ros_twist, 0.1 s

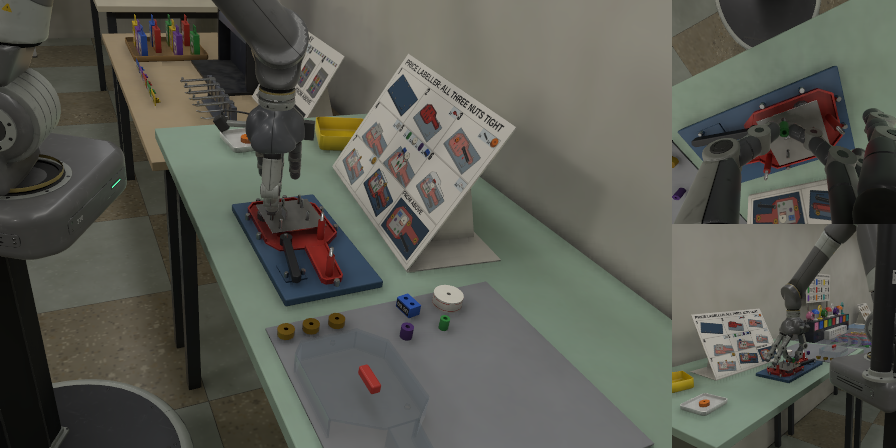R 428 154 938, 0 0 -100, -9 100 0, 9, tips 0 -17 175, 30 108 170, 0 15 177, -30 110 169. Base. Camera 607 -769 1450, -6 86 -51, 99 12 9

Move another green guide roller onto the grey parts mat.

twist: {linear: {x: 0.025, y: -0.021, z: 0.119}, angular: {x: 0.01, y: -0.03, z: -0.24}}
gripper: {position: 0.000}
thumb: {thumb_x: 0.000, thumb_y: 0.000, thumb_z: 0.000}
index: {index_x: 0.000, index_y: -0.030, index_z: 0.017}
middle: {middle_x: 0.000, middle_y: -0.013, middle_z: 0.002}
ring: {ring_x: 0.000, ring_y: 0.013, ring_z: -0.002}
cmd_vel: {linear: {x: 0.000, y: 0.000}, angular: {z: 0.00}}
